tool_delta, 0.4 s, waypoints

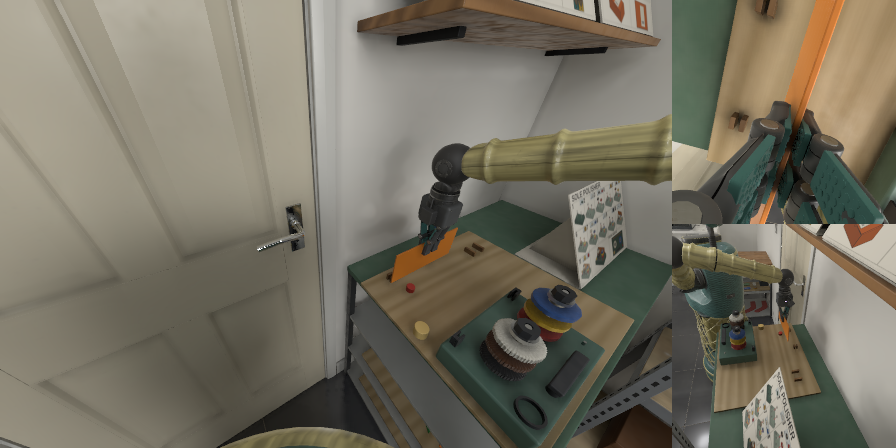R 254 394 481, -1 100 1, 51 2 -86, 3. Camera 561, 0 56 83, 100 0 0

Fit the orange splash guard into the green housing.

R446634478499499500497
